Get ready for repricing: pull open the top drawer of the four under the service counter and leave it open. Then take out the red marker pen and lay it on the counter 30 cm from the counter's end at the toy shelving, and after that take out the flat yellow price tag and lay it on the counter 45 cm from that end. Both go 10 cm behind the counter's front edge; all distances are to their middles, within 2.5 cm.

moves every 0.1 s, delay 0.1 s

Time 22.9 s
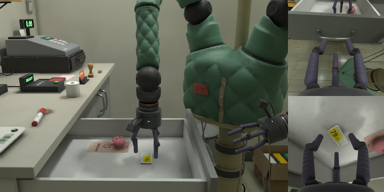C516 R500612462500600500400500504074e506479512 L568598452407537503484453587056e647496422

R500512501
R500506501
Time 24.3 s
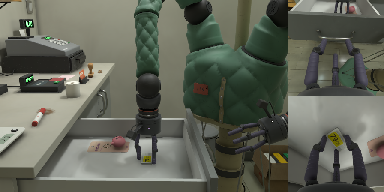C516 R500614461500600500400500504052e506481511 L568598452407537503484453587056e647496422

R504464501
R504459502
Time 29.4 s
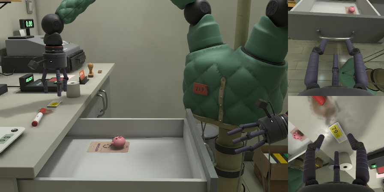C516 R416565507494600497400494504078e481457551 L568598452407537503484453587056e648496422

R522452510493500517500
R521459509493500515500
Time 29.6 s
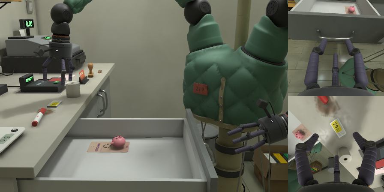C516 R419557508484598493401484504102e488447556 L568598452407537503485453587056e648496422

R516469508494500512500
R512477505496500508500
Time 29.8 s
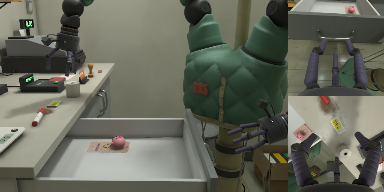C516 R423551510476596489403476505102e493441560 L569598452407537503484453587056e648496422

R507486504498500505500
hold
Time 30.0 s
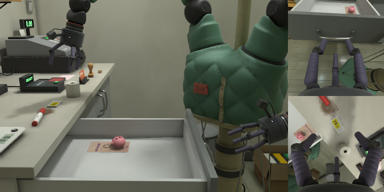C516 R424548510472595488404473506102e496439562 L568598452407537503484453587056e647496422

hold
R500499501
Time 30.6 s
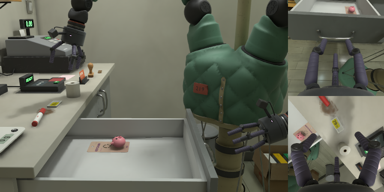C516 R424548510472595488404472506102e497438562 L568598452407537503484453587056e647496422

hold
hold
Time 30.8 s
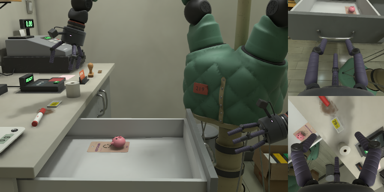C516 R424548510472595488404472506102e497438562 L568598452407537503484453587056e647496422

hold
hold
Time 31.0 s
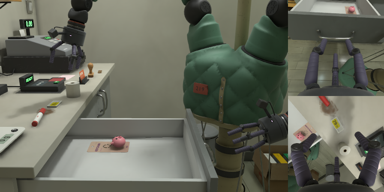C516 R424548510472595488404472506102e497438562 L568598452407537503484453587056e647496422

hold
hold
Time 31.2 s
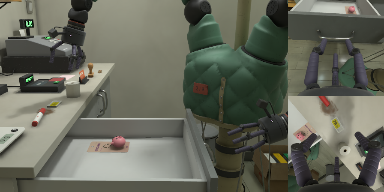C516 R424548510472595488404472506102e497438562 L568598452407537503484453587056e647496422

done
